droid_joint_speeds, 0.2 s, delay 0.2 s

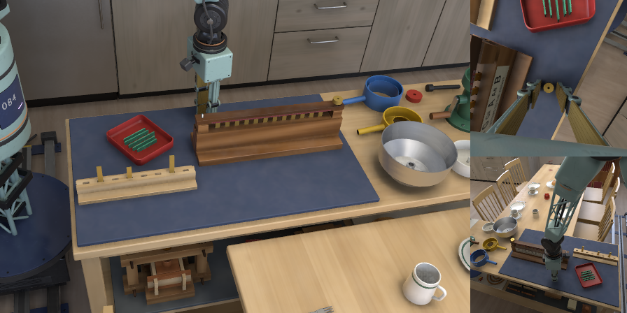R joints -14 45 119 0 15 -30, 674 156 38, 0 0 -100, -69 72 0, 44. Torso joints 166. Base. Camera 1019 -1042 1081, -14 70 -69, 96 27 8

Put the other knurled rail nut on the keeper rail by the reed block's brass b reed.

[0.00, 0.00, -0.01, 0.00, 0.01, 0.00, 0.98, 0.000, 0.000, 0.000, 0.00]
